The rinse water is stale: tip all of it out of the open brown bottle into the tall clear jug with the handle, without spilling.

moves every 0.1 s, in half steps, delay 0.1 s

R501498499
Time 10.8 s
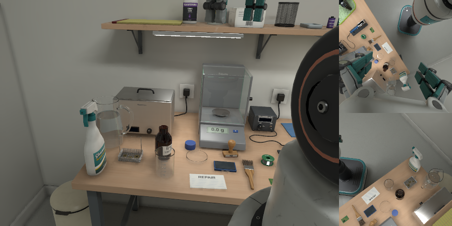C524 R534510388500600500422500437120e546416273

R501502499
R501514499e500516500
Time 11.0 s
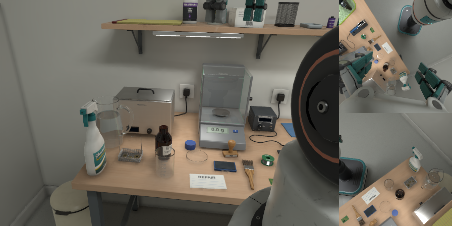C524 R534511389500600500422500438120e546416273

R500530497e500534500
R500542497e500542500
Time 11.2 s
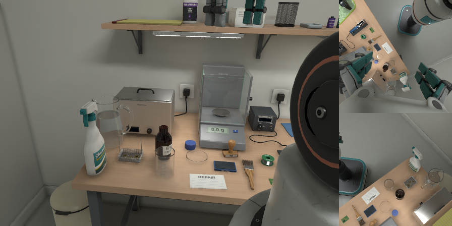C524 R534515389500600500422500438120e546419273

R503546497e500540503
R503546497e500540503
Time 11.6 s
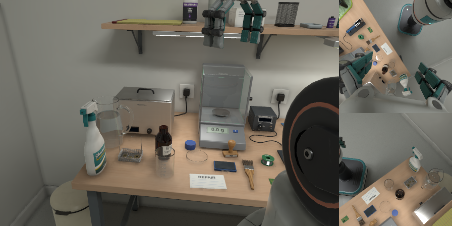C524 R534525389500600500422500437120e546428274

R501536499e500540500
R500536497e500540500
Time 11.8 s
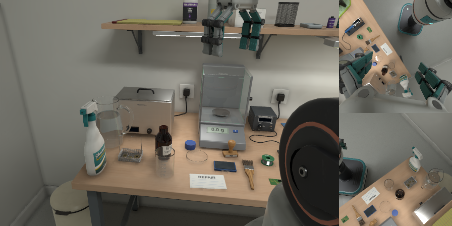C524 R534529389500600500422500437120e546433274

R500534497e501540499
R503528497e501540496
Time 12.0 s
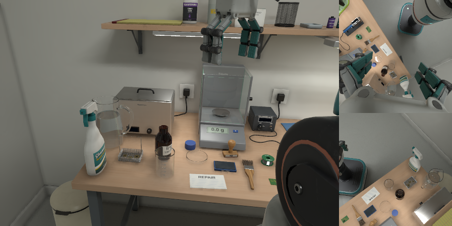C524 R534533388500600500422500438120e546437274

R503514497e501528496
hold
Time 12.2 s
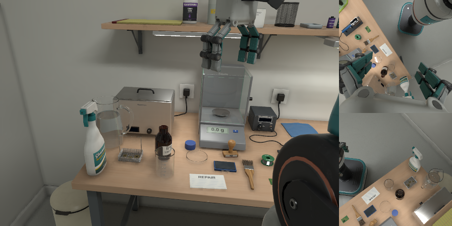C524 R534535388500600500422500437120e546441273

hold
hold
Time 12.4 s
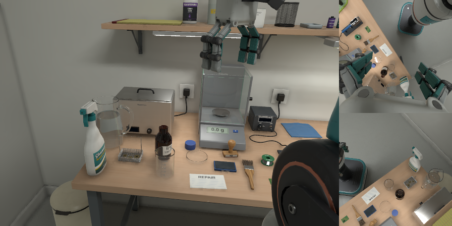C524 R534535388500600500422500438120e546441273

hold
R497506514494510503462
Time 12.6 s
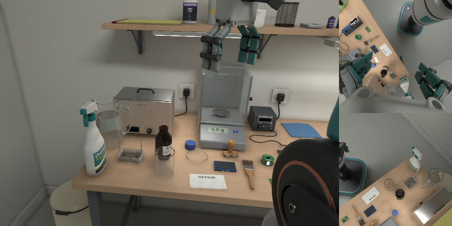C524 R534535388500600500422500437120e546441273

R494514531489520508500
R492520544483528511500
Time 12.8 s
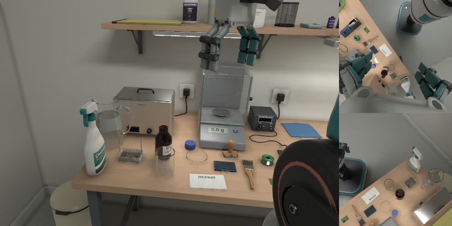C524 R533537392497600496418495444115e546440280

R492524544479536512500
R491526542477540514500
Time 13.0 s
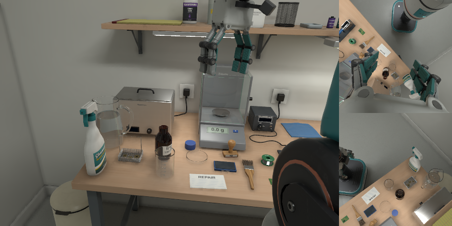C524 R532540397491599488411487456083e545440291

R492530544476542515500
R492534547474542514500
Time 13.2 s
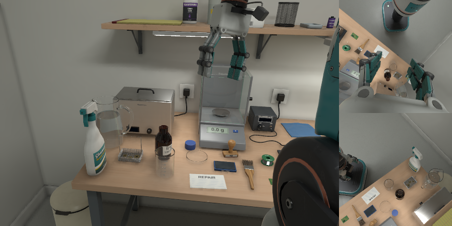C524 R531543402483597481406478473082e545440302

R489538549474544514500
R489540549476544515500
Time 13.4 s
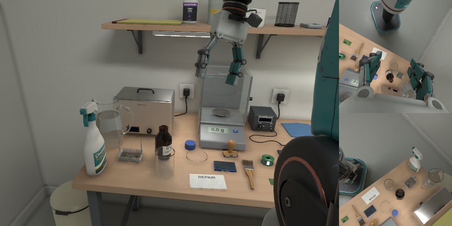C524 R530548408475593475404472491082e545443314

R489542549476542515500
R489546549476542515500
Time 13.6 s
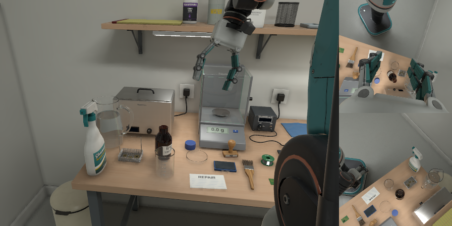C524 R529553414465589471406466510082e546446324

R489550549476542515500
R488554548476542515500
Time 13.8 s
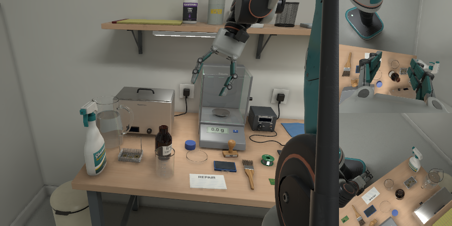C524 R527559420455584469412463529082e548451335

R488556548476544515500
R488558548476544515500
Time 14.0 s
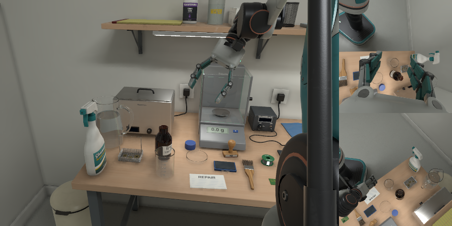C524 R526566425445578470420462547082e551456344

R489560546476542515500
R489564546476542515500
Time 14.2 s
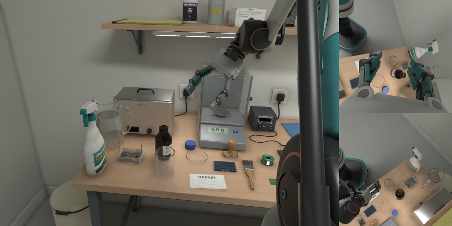C524 R525573431436571472431463563082e553462352

R488566545474544514500
R488568542474544514500
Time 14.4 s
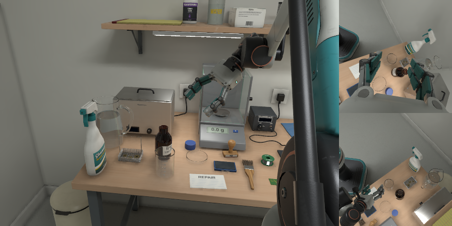C524 R523582438426563478449468580082e556469360

R488570542477544514500
R488574542477544514500
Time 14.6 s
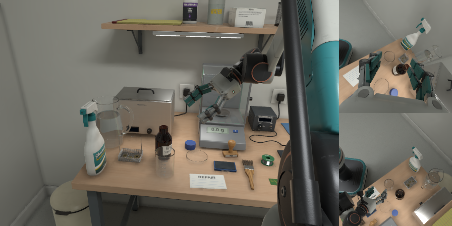C524 R522589441421559483461472588082e558477366

R489576538476542515500
R488578534476542515500
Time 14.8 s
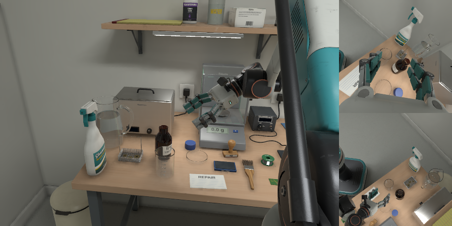C524 R521597446415552491477479595082e560485372

R487580532476542512500
R488576528477540511500
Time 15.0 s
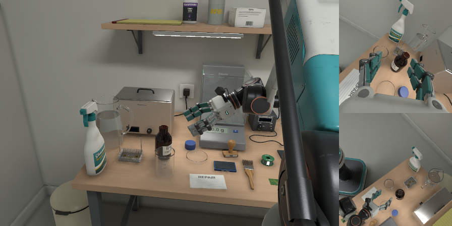C524 R519609451411546503498490599082e561493377

R490568524480534511500
R491560517486524508500
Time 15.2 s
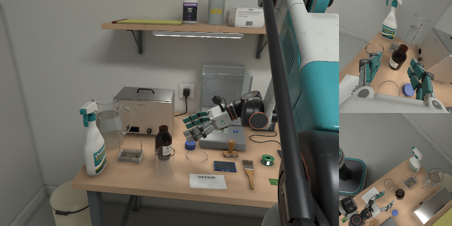C524 R518615453410544509508496600082e562500381

R493550513493516504500
R494526506
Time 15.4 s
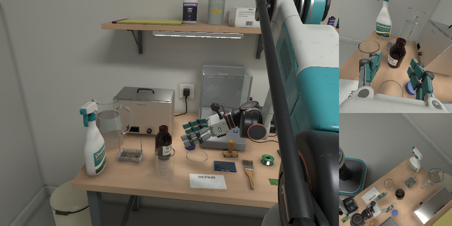C524 R517621455410542513515500599082e562506383

R497504500500502500500
hold
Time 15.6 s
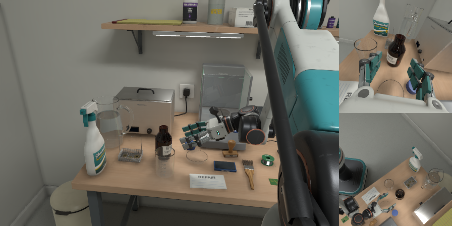C524 R517622455410542514515500599082e562507384

hold
R500498497
hold
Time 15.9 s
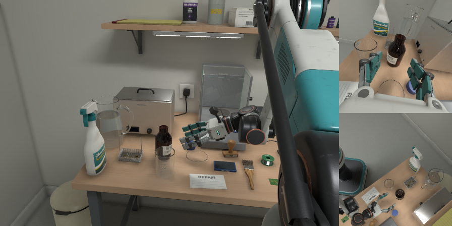C524 R517622455410542514515500599082e562507384

R499496496
R500494494
hold
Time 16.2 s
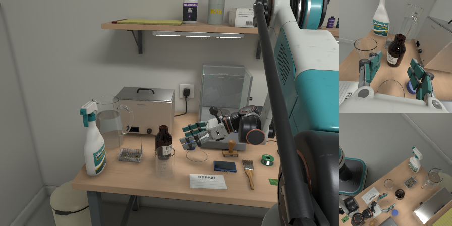C524 R517622455410542514515500599082e562506383

hold
hold
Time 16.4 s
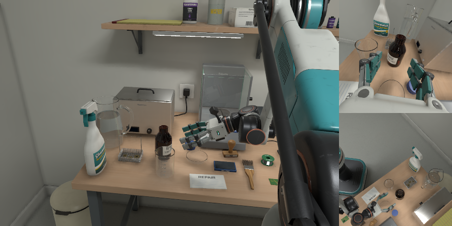C524 R517622454410542514515500599082e562506383

R477508502
R452522508
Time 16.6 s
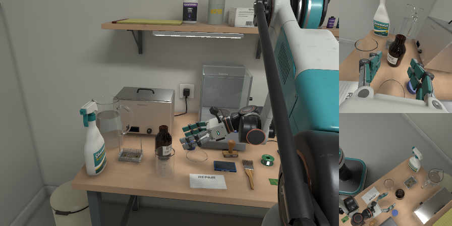C524 R515623455410542514515500599082e561507384

R435530510
R432530507
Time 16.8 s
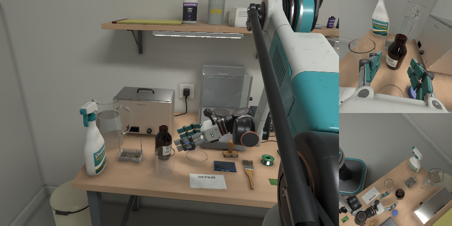C524 R508627456410542514515500599082e557511386

R438526507
R448522506
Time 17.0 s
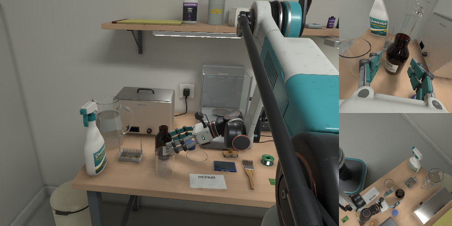C524 R501630457410542514515500599082e553514387

R462516504
R472510502
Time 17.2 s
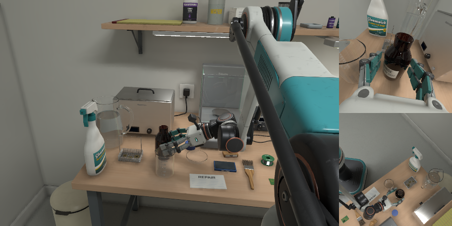C524 R496632458410542514515500599082e550516388

R484504498
hold
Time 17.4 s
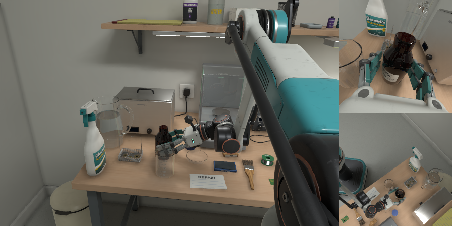C524 R494633458410542514515500599082e549517388

R501496499
R501496499500500500472
hold
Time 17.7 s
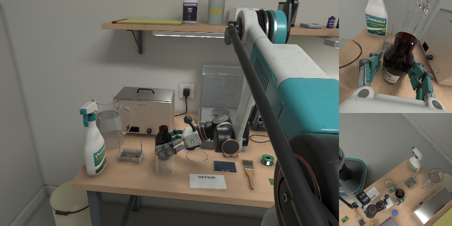C524 R494633458410542514515500599082e549517388

hold
hold
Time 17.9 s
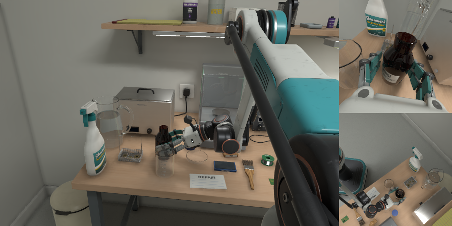C524 R494633458410542514515500599072e549517388

hold
hold
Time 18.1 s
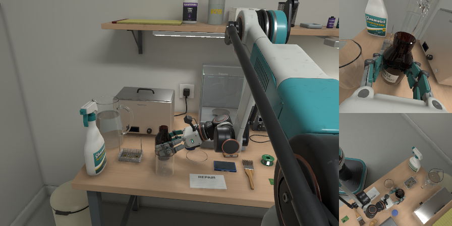C524 R494633458410542514515500599069e549517388

hold
hold
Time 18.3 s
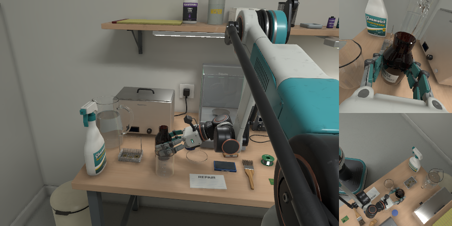C524 R494633458410542514515500599069e549517388

R497480500
R493462504500500497500
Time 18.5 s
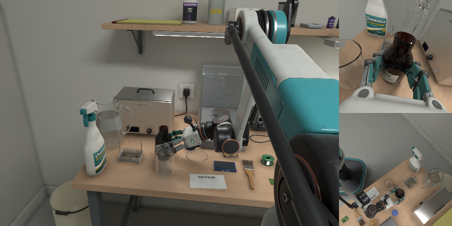C524 R494633458410542514515500599069e549516388

R487448510500500494500
R483438517503502492500
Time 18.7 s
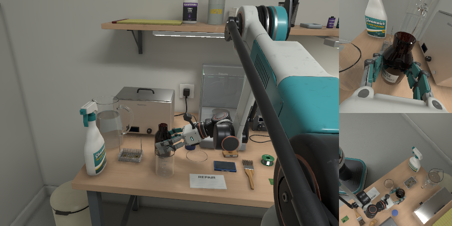C524 R493628459411544514515500599069e547511386

R477428525505506485500
R468422531506508477500
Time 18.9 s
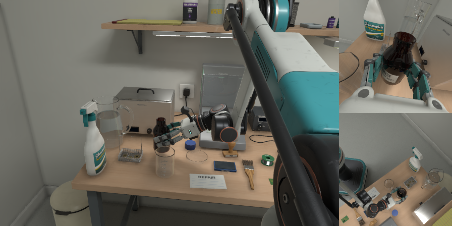C524 R491622462413547515516498599069e545502383

R464416535508510473500
R463414539508512473500
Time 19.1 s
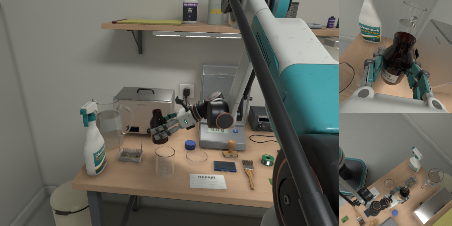C524 R487614466419555518519495598069e540493378

R461412540508512473500
R457414539508510473500
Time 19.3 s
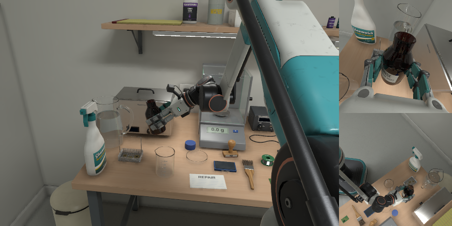C524 R482602472428565524523489597069e536484373

R453416537509510472500
R448418536512510472500
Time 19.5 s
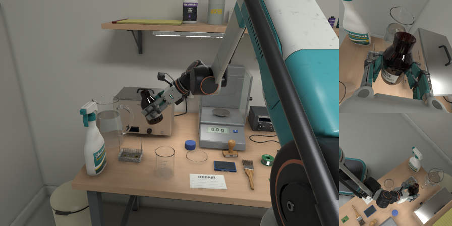C524 R478596475434570527524486596069e532478367

R443426533512510472500
R439438529510510473500
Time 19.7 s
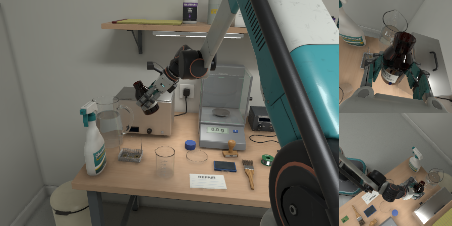C524 R473588479444576532525479594069e528474363

R437456524509508478500
R440472519509504483500
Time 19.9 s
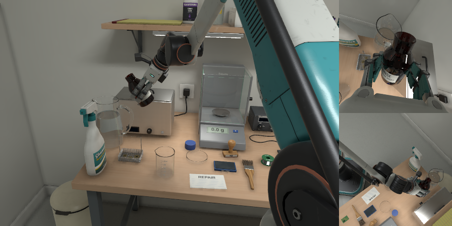C524 R466582483453580536526474593069e523473361

R450484512507502487500
R462492506503502492500
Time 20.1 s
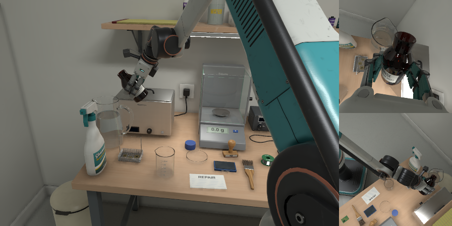C524 R459580485458582539525470592069e519473360

R479494501
R493494498
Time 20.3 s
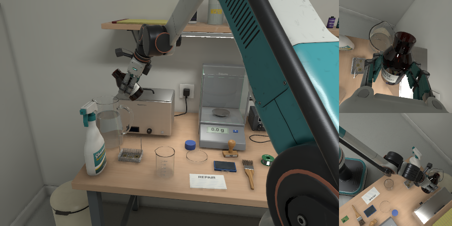C524 R456580485461583539525468591069e518474361

hold
hold
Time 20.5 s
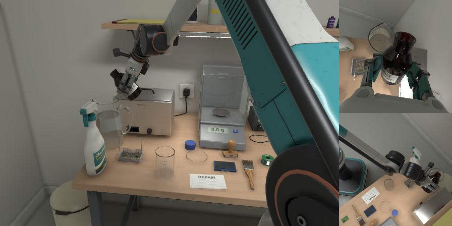C524 R455580486461583540525468591069e518474361

R504500499503500492500
R507504499505500482500
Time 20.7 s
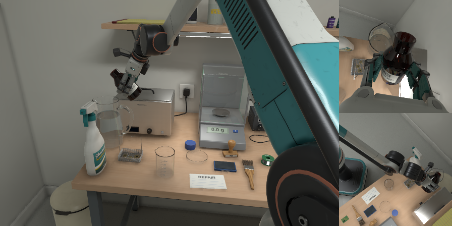C524 R455580486461583540525468591069e517474361

R509508497503498475500
R511512497505500470500
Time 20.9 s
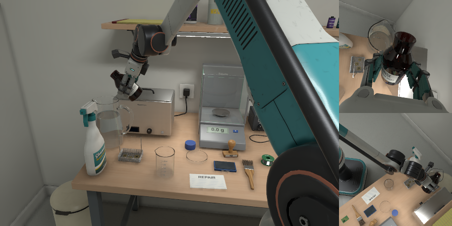C524 R456581486468585541522465591069e516475360

R513512499506500466500
R511510497506500463500
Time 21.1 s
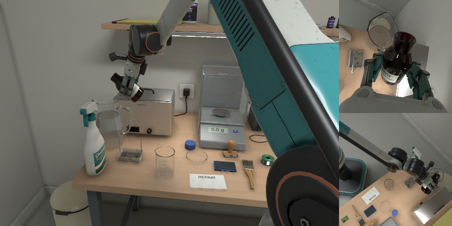C524 R458583486478588543517461590069e513476360

R509506497505500465500
R506500497505500468500
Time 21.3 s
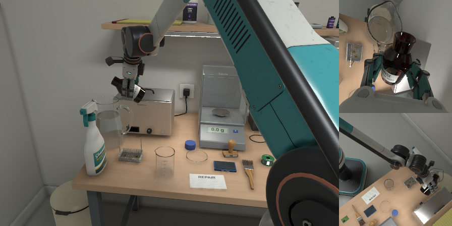C524 R459585486491589544511457589069e510478360

R504496499505500470500
R501494499505500473500
